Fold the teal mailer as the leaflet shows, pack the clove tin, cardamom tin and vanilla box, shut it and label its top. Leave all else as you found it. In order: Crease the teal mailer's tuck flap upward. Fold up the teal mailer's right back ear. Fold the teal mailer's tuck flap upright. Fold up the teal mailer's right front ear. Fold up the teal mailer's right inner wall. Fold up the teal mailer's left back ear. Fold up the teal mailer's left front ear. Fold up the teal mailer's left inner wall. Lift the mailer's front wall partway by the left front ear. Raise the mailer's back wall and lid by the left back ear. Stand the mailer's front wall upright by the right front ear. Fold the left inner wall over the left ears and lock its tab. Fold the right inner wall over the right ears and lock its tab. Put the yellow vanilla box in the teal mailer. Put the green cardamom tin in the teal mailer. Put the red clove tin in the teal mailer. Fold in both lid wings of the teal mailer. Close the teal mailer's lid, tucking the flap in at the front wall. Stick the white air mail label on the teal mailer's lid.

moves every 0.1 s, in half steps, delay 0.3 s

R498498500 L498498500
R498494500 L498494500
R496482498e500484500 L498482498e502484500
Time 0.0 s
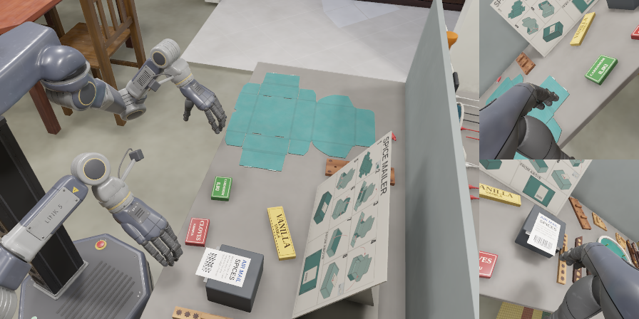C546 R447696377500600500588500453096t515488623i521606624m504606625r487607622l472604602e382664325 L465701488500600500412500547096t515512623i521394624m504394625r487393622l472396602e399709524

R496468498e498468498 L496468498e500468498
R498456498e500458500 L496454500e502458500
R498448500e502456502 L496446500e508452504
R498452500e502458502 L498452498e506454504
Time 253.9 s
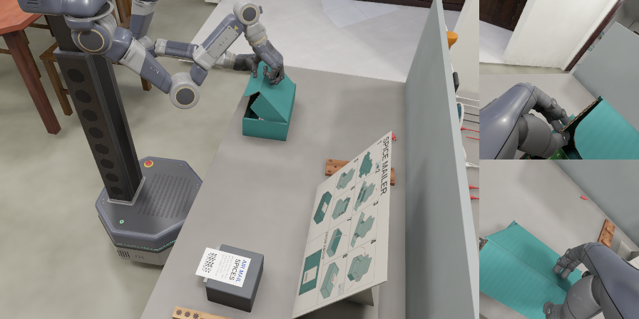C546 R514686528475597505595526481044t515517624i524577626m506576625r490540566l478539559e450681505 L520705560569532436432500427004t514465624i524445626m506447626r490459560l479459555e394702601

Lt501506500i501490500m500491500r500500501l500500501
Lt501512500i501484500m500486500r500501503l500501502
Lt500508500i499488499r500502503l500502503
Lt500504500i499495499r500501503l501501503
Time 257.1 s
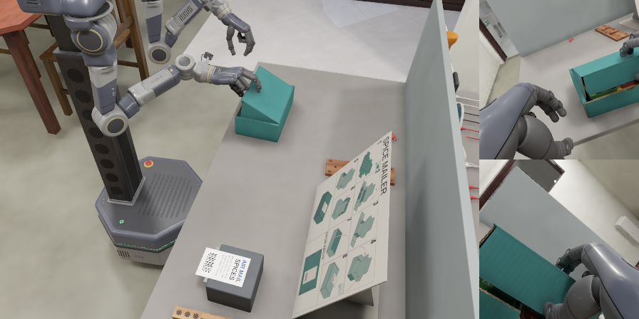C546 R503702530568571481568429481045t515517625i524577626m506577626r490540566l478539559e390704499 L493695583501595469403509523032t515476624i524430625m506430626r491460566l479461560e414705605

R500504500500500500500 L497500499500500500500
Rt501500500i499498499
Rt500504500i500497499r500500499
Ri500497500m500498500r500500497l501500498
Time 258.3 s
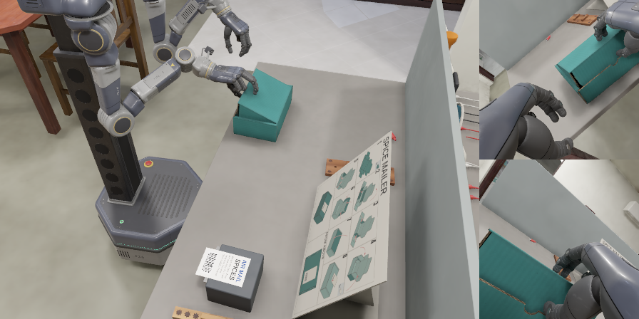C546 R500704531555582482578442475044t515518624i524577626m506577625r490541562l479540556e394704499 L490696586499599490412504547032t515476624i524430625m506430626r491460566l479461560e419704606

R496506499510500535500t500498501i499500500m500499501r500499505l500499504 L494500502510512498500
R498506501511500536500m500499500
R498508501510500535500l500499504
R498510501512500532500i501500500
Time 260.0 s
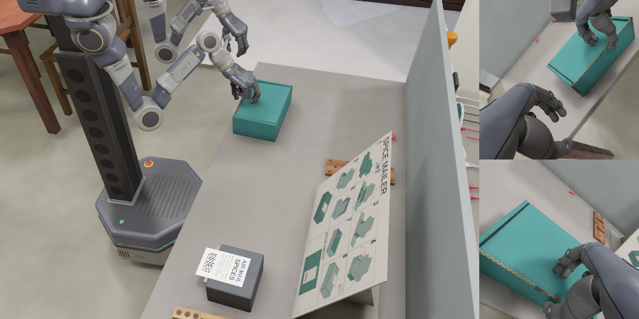C546 R498710532501600500595499470043t515517625i524575625m506576625r490540566l479539560e419701501 L489697587500600500418500557032t515476624i524430625m506430626r491460566l479461560e421704606

R496482499
R493456492500498500500
R483436464499488492500t500501500i500501500m501500500
R470438436499480485500t500503500i500499500m500499500r500500499l500500498
R462458418499472481500t500501500i500498500r500500501l501500500
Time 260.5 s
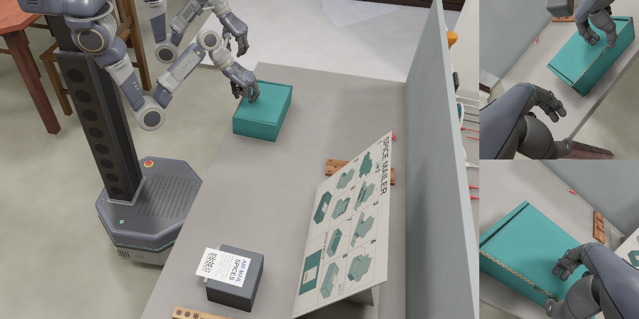C546 R497707532500600500595500470035t515522624i524572625m506571625r490540566l479539560e420701501 L489697587500600500418500557032t515476624i524430625m506430626r491460566l479461560e421704606

R461476410499470479500t500502500i500498500m500498500r500500499l500500499
R459486406499470479500t500499500i500501500m500501500r500500501l500500501
R457492405498470477500t500503500i500499500m500499500r500500499l500500499
R456494401498472477500t500499500i500499500m500500501r500500501l500500501
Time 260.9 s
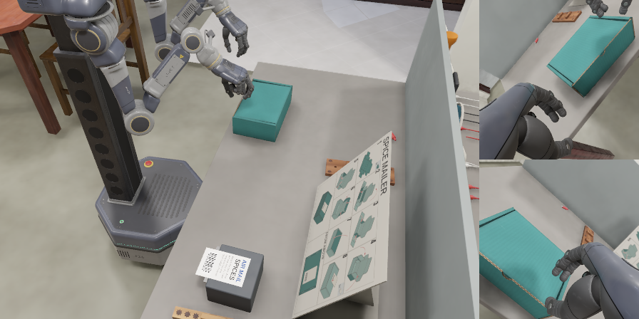C546 R492696518512599501598489487031t515524624i524570625m506570625r490540566l479539559e413703498 L489697587500600500418500558032t515476624i524430625m506430626r491460566l479461560e421704606

R456494397498476477500
R458496396497484475500
R460500397496492478500
R461504399497500480500
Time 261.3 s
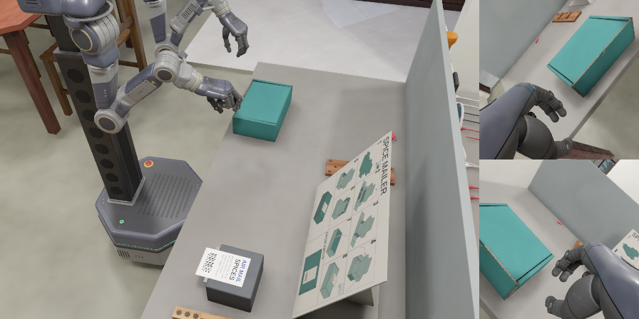C546 R483694496528596504596472508030t515525624i524570625m506570625r490540566l478539559e391704503 L488696587500600500418500557032t515476624i524430625m506430626r491460566l479461560e421704606

R461506399497506480500m500500499
R460506397499510481500
R462506397499510481500
R465508398498512482500
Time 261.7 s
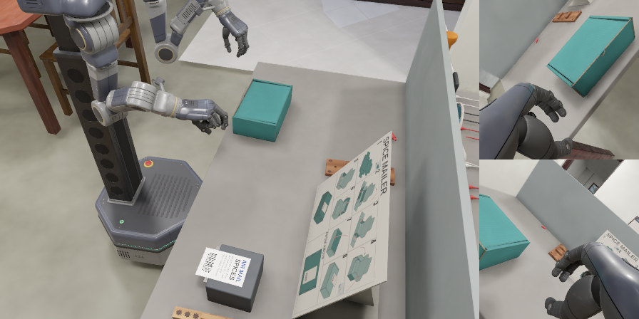C546 R475694473543590503589457511032t515523624i524570625m506570626r490540566l478539560e387703510 L489697587500600500418500557032t515476624i524430625m506430626r491460566l479461560e421704606

R465510398498514482500
R463508399499514481500
R463508399499514481500
R463508399498514482500
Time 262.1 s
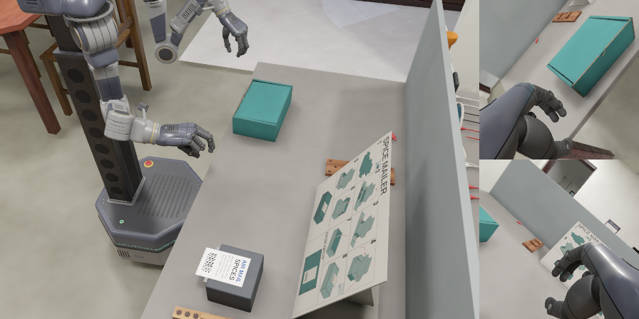C546 R467696447558582497582442503032t515523624i524570625m506570625r490540566l478539560e394704508 L489697587500600500418500557032t515476624i524430625m506430626r491460566l479461560e421704606

R463508399498514482500
R465508398499514481500e525494440
R465510398499514481500
R465510398498514484500
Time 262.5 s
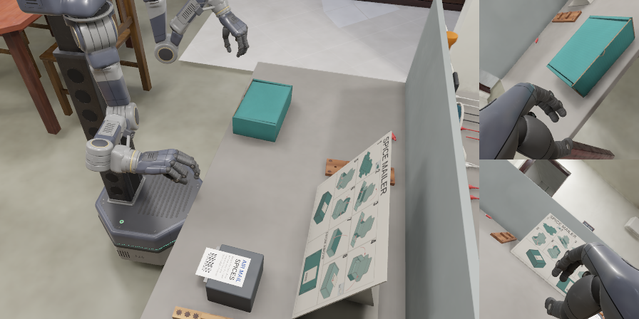C546 R460697427567573491573432497032t515523624i524570625m506570625r490540566l478539560e400704500 L489697587500600500418500557032t515476624i524430625m506430626r491460566l479461560e421704606

R467510397498514484500
R471514398499514481500
R483522402500514483500
R517536417500510487500
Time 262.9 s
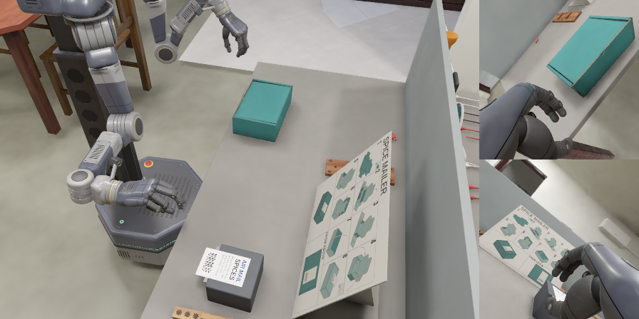C546 R453699403576563484562422490032t515523624i524570625m506570625r490540566l478539560e405702486 L489697587500600500418500557032t515476624i524430625m506430626r491460566l479461560e421704606

R545548437499508492500
R553546464
R546536485
R526518497
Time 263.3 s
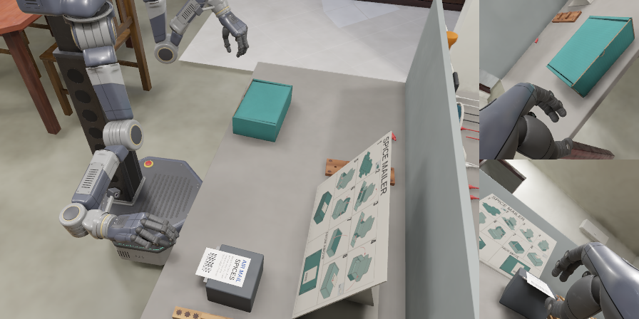C546 R453705382582553477551415486032t515523624i524570625m506570625r490540566l478539560e408696470 L488696587500600500418500557032t515476624i524430625m506430626r491460566l479461560e421704606

hold
hold
R497500503
R501500502
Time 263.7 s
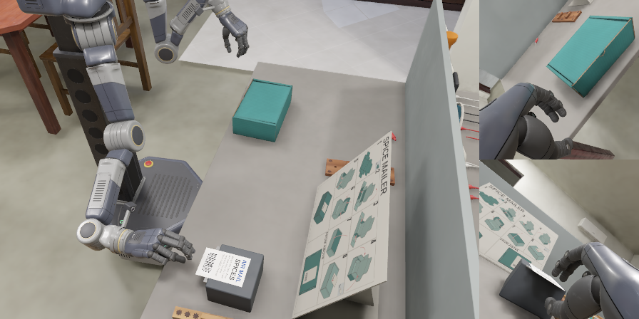C546 R462712378582553476551415485032t515523624i524570625m506570625r490540566l478539560e411693465 L489697587500600500418500557032t515476624i524430625m506430626r491460566l479461560e421704606

R512498498
R526496495
R540498492
R547498489
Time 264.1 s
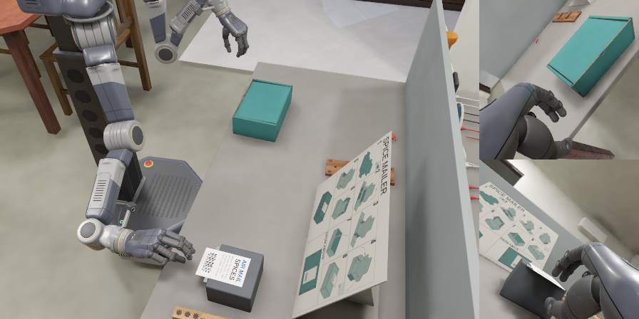C546 R463712378581553476551415485032t515523624i524570625m506570625r490540566l478539560e411693465 L488697587500600500418500557032t515476624i524430625m506430626r491460566l479461560e421704606

R541498489
R527498492
R514496497
hold
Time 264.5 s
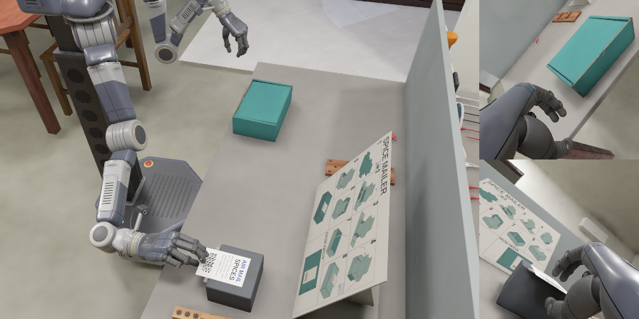C546 R471712376581553476551415485032t515523624i524570625m506570625r490540566l478539560e413691462 L489697587500600500418500557032t515476624i524430625m506430626r491460566l479461560e421704606

R499498503
hold
hold
hold
R497498503
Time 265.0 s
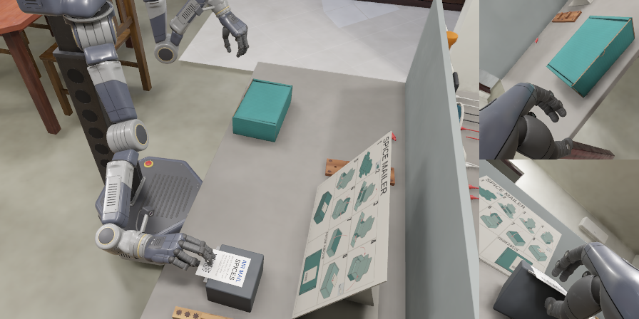C546 R474712375581553476551415485032t515523624i524570625m506570625r490540566l478539560e415690461 L489697587500600500418500557032t515476624i524430625m506430626r491460566l479461560e421704606

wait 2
R499496503
Rt500504500i500496500m500496500
hold
Rt500504500i500496500m500496500
Rt500504500i500496500m500496500
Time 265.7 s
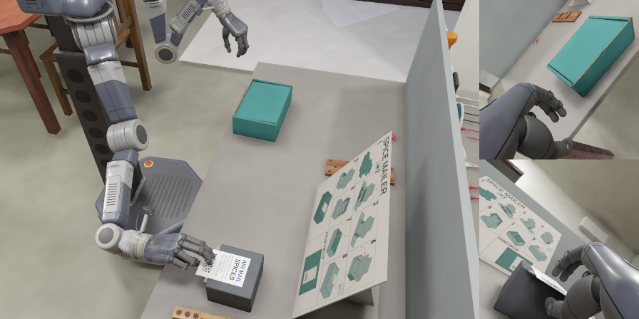C546 R474712375581553476551415485031t515524624i524569625m506570625r490540566l478539560e415690461 L489697587500600500418500557032t515476624i524430625m506430626r491460566l479461560e421704606

Ri500496500m500496500
Rt500503500i500496500m500496500
Rt500503500i500496500m500496500
Rt500503500i500496500m500496500
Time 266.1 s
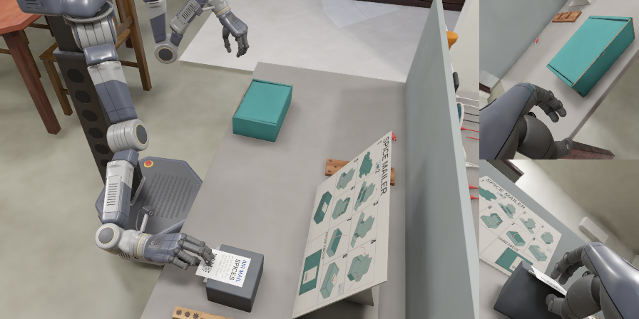C546 R474712375581553476551415485021t515529624i524564625m506564625r490540566l478539560e415690461 L489697587500600500418500557032t515476624i524430625m506430626r491460566l479461560e421704606

Rt500504500i500496500m500496500
Rt500504500i500496500m500496500
Rt500504500i500496500m500496500
Rt500504500i500495500m500496500
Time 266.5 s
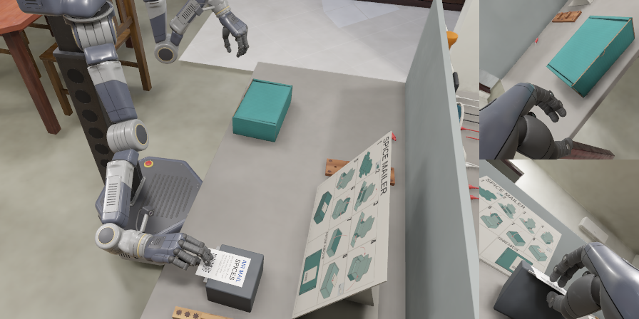C546 R474712375581553476551415485011t515533624i524558625m506559625r490540566l478539560e415690461 L489697587500600500418500557032t515476624i524430625m506430626r491460566l479461560e421704606

Rt500504500i500495500m500495500
Rt499504500i500500499m500501500
Rt500503499i499498499m500499499l501500499
Rt500507497i499496498m500497497r500500498l501501498
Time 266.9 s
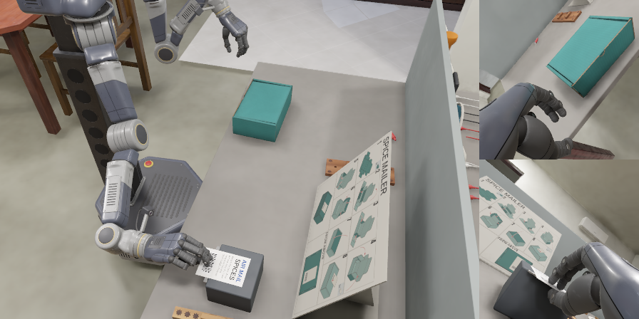C546 R474712375581553476551415485004t516536624i524555626m506555625r490540566l478539560e415690461 L489697587500600500418500557032t515476624i524430625m506430626r491460566l479461560e421704606

Rt501510496i498493498m499493497r500500497l501500497
Rt501509497r500500497
Rt501507498r500500497l500500497
R499500503m500494497r500500497
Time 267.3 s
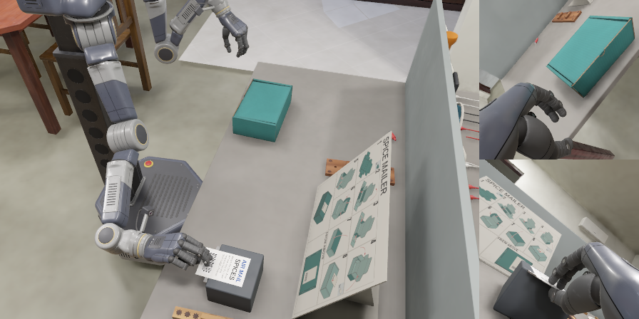C546 R474712375581553476551415485001t515539624i524555625m506555625r490540565l479539559e415690461 L489697587500600500418500557032t515476624i524430625m506430626r491460566l479461560e421704606

R496498501r500500497l501501498
R496496501r500500497l501501498
R495490504
R493482505r500501497l500500498
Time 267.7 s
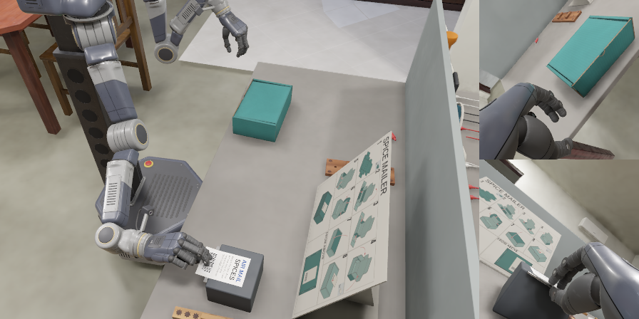C546 R474711375582553476550415485000t515540623i523554625m506555625r490540561l479539555e415690461 L489697587500600500418500557032t515476624i524430625m506430626r491460566l479461560e421704606

R487470505i499493498m500494498l500500498
R479458508t501506498
R478448510r499501498l500501499
R476442511
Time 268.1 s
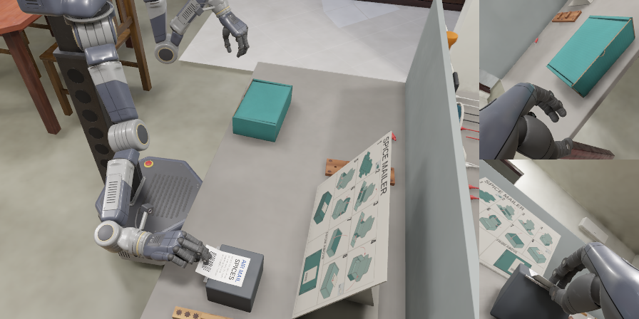C546 R473709375581553476551415485000t515541623i523553625m506553624r491541558l479540553e415690462 L489697587500600500418500557032t515476624i524430625m506430626r491460566l479461560e421704606

R481454507t501507498r499501499
R491478503
hold
Rt501508498m499495498r500502499l500501499
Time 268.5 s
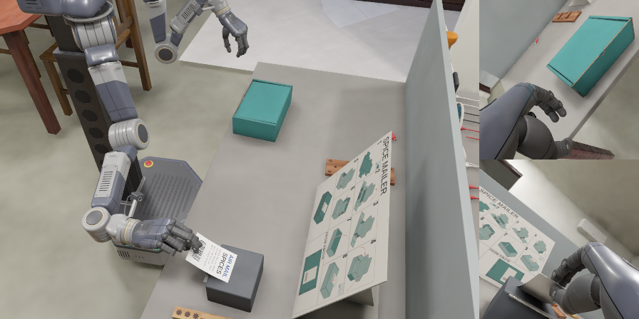C546 R468698377581553476551415485000t515541623i523552625m507552625r490541556l479541551e414692465 L488697587500600500418500557032t515476624i524430625m506430626r491460566l479461560e421704606

R499498503 Lt500501500i500499500m500499500
R502492518 L502500499500502500500t500506500i500494500m500494500
R506484540500498500500 L505498492502506499500
R513476565500494500500 L510498488502510499500
